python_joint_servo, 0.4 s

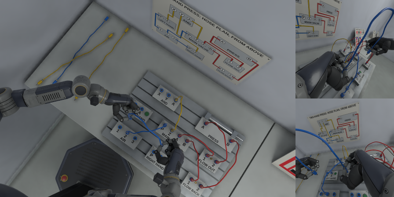R joints 24 -4 44 122 62 -99 1, 335 -326 257, 37 65 -66, 87 -50 -1, 2, tips 17 34 107, 19 57 108, 7 45 63, -10 43 56, -22 42 51. L joints 16 44 -77 78 90 -44 11, 388 -179 212, -56 -59 -58, -72 69 0, 2, tips 18 -34 107, 19 -58 108, 7 -45 63, -10 -43 57, -22 -42 52. Torso joints 719. Base. Camera 294 -284 1237, 19 7 -98, 35 -94 0
right.servo_j([0.418, -0.077, 0.774, 2.134, 1.075, -1.724, 0.023])
right.gripper.move(0.002)
right.move_thumb(0.017, 0.034, 0.107)
right.move_index(0.019, 0.057, 0.108)
right.move_middle(0.007, 0.045, 0.063)
right.move_ring(-0.010, 0.043, 0.056)
right.move_little(-0.022, 0.042, 0.051)
left.servo_j([0.279, 0.769, -1.337, 1.369, 1.565, -0.760, 0.197])
left.gripper.move(0.002)
left.move_thumb(0.018, -0.034, 0.107)
left.move_index(0.019, -0.058, 0.108)
left.move_middle(0.007, -0.045, 0.063)
left.move_ring(-0.010, -0.043, 0.057)
left.move_little(-0.022, -0.042, 0.052)
torso.move(0.719)
base.move(0.000, 0.000, 0.000)

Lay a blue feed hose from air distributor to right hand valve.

right.servo_j([0.430, -0.352, 0.661, 1.938, 1.204, -1.393, -0.258])
right.gripper.move(0.000)
right.move_thumb(0.019, 0.043, 0.102)
right.move_index(0.021, 0.048, 0.103)
right.move_little(-0.022, 0.041, 0.050)
left.servo_j([0.222, 0.609, -1.385, 1.271, 1.555, -0.625, 0.039])
left.gripper.move(0.000)
left.move_thumb(0.018, -0.039, 0.104)
left.move_index(0.020, -0.053, 0.105)
left.move_middle(0.007, -0.045, 0.064)
left.move_little(-0.021, -0.042, 0.052)
